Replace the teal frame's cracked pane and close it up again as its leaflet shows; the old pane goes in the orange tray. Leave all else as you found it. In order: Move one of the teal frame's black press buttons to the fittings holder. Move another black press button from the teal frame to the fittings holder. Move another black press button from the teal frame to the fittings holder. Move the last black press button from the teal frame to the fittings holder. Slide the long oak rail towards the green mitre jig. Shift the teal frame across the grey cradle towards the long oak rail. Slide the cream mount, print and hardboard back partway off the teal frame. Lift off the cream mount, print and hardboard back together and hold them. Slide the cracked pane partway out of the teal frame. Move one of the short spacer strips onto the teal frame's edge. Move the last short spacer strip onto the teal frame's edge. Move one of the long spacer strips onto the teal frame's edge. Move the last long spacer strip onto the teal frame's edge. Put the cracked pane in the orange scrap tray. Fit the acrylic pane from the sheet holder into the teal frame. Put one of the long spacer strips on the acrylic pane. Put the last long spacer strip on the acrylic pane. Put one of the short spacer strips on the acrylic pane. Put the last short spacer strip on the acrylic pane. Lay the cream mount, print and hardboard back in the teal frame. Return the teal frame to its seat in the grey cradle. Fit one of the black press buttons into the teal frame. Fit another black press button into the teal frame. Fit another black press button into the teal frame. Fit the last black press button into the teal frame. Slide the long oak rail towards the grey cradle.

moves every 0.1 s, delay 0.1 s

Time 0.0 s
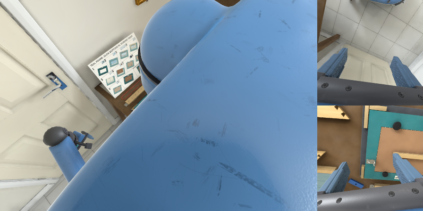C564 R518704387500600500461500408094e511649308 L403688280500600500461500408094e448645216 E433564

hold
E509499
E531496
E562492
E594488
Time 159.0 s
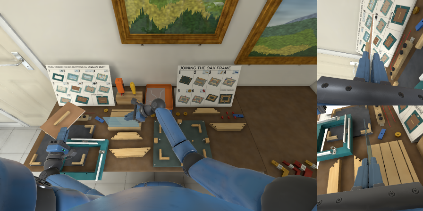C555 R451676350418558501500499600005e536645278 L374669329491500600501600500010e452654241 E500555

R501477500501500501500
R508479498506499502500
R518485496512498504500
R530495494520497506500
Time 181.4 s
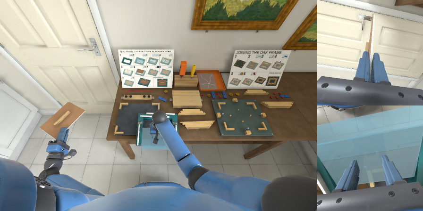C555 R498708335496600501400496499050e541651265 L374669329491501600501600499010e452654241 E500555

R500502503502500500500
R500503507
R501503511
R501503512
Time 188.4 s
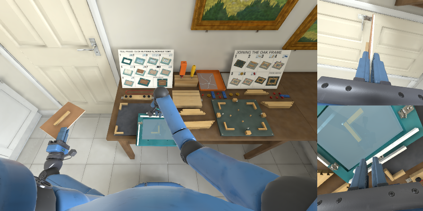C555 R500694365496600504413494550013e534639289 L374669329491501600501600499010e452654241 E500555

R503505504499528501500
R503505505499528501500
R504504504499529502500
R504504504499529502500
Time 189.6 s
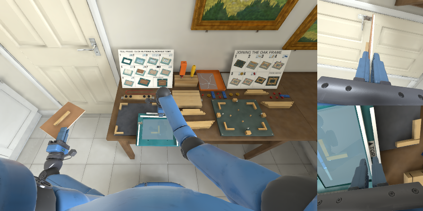C555 R503699369496600505499495600013e535637292 L374669329491501600501600499010e452654241 E500555

hold
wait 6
R501507499
R500513499
R500514499
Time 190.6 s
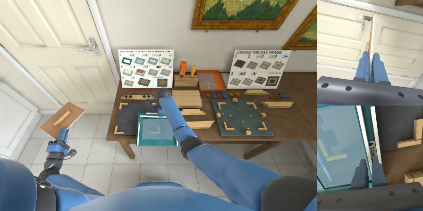C555 R503702369496600504499496600013e535638292 L374669329491501600501600499010e452654241 E500555

R500511500
R500507500
R500502500500501500500
hold
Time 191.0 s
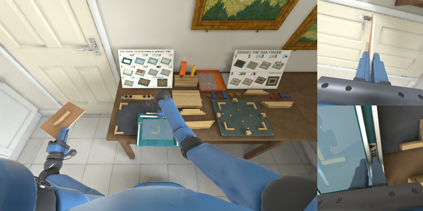C555 R503706369496600504500496600013e535637292 L374669329491501600501600499010e452654241 E500555

R500499500
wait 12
R500500500500500500487
hold
hold
hold
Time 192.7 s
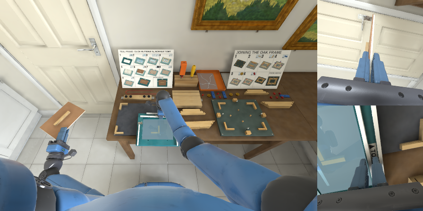C555 R503706369496600504500496600009e534637293 L374669329491501600501600499010e452654241 E500555

hold
R500499499
R500493499
R501482499
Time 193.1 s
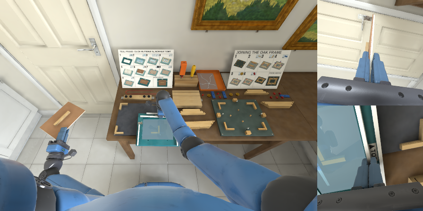C555 R503704369496600504500496600006e535637292 L374669329491501600501600499010e452654241 E500555

R502473499
R502470498
R504474494499495499500
R509484487497486497500
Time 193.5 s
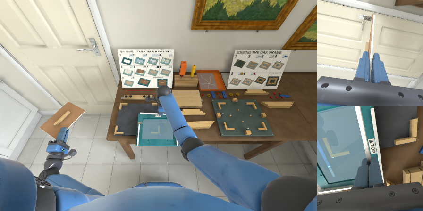C555 R504693368496600505499495600006e535638291 L374669329491501600501600499010e452654241 E500555

R511498484496482496500
R509515488498487497500
R505526493499493499500
R502529497
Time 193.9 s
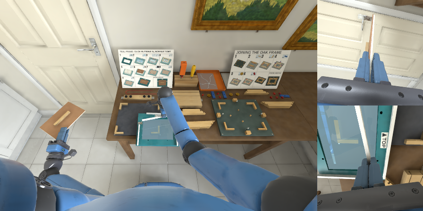C555 R508696363500600500478500598006e536640288 L374669329491501600501600499010e452654241 E500555

R500526499
R500519499
R500511501500502500500
R501505504500506500500
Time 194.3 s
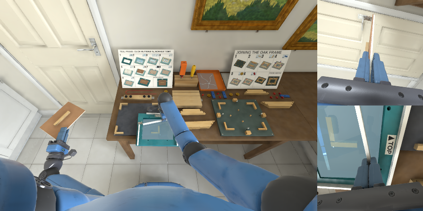C555 R508706362500600500478500598006e537640288 L374669329491501600501600499010e452654241 E500555

R501501507500509500500
R500499507500510500500
R500499506501510500500
R500500506501510500500
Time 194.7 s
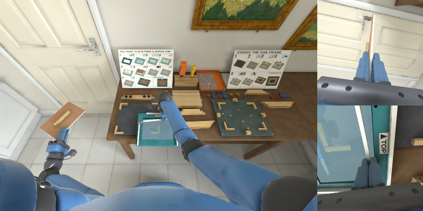C555 R508707365500600500492500600006e536639291 L374669329491501600501600499010e452654240 E500555

R500500505500507500500
R500499503500503500500
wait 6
R501499500500500500510
R501499500500500500508
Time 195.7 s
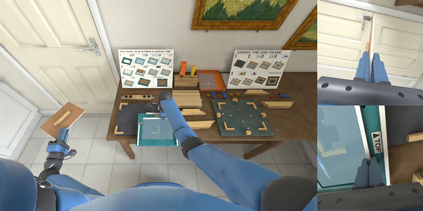C555 R508706367500600500499500600006e536638292 L374669329491501600501600499010e452654241 E500555

hold
R500500500
hold
hold
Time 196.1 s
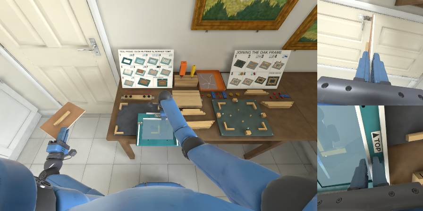C555 R508706367500600500499500600014e536638292 L374669329491501600501600499010e452654241 E500555

R500494500
R501481501
R503477509501501501500
R506486521503501503500
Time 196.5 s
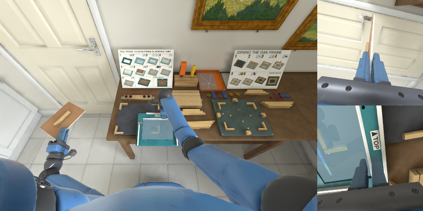C555 R509700369499600501500499600014e536637293 L374669329491501600501600499010e452654241 E500555

R507496523504500503500
R505499514502500502500
hold
hold
